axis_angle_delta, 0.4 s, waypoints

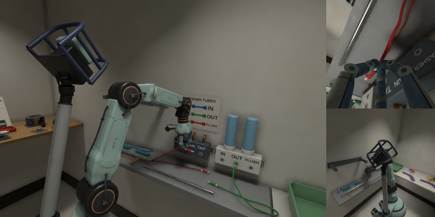R 447 -131 154, 6 -8 -100, 99 9 5, 1, tips 0 -13 147, 6 4 148, -4 4 148. Base. Camera -346 -463 542, 84 51 -19, 52 -85 4

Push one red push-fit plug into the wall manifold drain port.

position: -1.3 -4.9 5.5; rotation: 0.01 0.04 1.00 10.6; gripper: 4.7; thumb: 0.0 3.2 -2.3; index: -3.7 -2.2 -3.9; middle: 3.8 -2.3 -4.1
base: 0.0 0.0 0.0
